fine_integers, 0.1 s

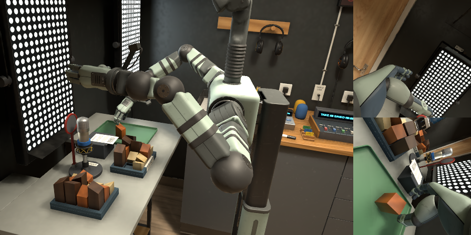R 555 -285 103, 34 -11 -93, 31 95 0, 50, tips 13 8 105, 20 71 105, 5 70 105, -9 34 55. L 472 309 515, 45 -89 -9, -90 -44 -4, 81, tips 13 10 103, 18 -89 104, 3 -89 105, -11 -90 102. Base. Camera 174 1060 710, 6 -92 -38, -99 -10 7
55507,-28486,10261,4303,27418,-787,4955,1264,835,10470,1969,7054,10533,544,7047,10513,-871,3386,5507,47151,30925,51500,16116,-10366,15082,8060,1260,1027,10332,1775,-8897,10428,336,-8946,10526,-1057,-9014,10208,0,0,0

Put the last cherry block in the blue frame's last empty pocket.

55536,-28445,10024,4315,27413,-787,4993,1279,846,10467,1948,7032,10532,539,7021,10519,-834,3374,5465,47172,30909,51485,16116,-10373,15084,8060,1260,1026,10332,1775,-8897,10428,336,-8946,10526,-1057,-9014,10208,2,2,0
